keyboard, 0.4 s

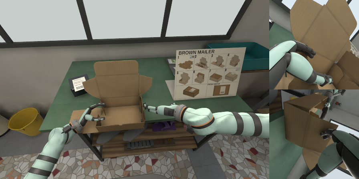R 120 442 331, -6 48 88, -100 0 -6, 81, tips 13 -31 89, 18 110 90, 3 111 91. L -153 491 315, 99 4 12, 11 11 -99, 63, tips 20 -3 105, 18 -79 106, 8 -78 106. Base. Head -6 41. Camera 1412, 1 72 69, 100 -1 0

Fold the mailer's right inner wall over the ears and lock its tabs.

R> a2 middle 2 -1 -1 L> z4
